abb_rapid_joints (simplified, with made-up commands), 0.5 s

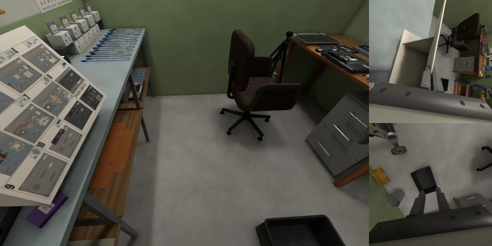R joints 71 93 -73 102 -90 88 103, 340 -499 977, 0 0 -100, 100 -8 0, 27. L joints 129 86 -107 86 -63 80 11, 456 451 1168, 50 -42 -75, 0 -87 49, 3. Torso joints 438. Base. Camera 119 -2 1312, 69 -2 -72, -3 -100 0
T_ROB_R: MoveAbsJ [70.6,93.5,-72.8,101.6,-89.5,87.6,103.0], v10, fine, tool0;
T_ROB_R: g_MoveTo 27.4;
T_ROB_L: MoveAbsJ [129.3,85.6,-106.8,85.6,-63.2,79.9,10.8], v10, fine, tool0;
T_ROB_L: g_MoveTo 2.8;
Set_torso [438.0];
Set_base [0.0,0.0,0.0];

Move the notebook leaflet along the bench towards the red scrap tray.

T_ROB_R: MoveAbsJ [70.6,93.8,-72.8,101.9,-89.5,87.6,103.1], v30, fine, tool0;
T_ROB_L: MoveAbsJ [129.5,85.9,-106.7,85.7,-63.0,80.1,10.9], v50, fine, tool0;
T_ROB_L: g_MoveTo 0.0;
Set_base [-19.8,-0.6,0.9];
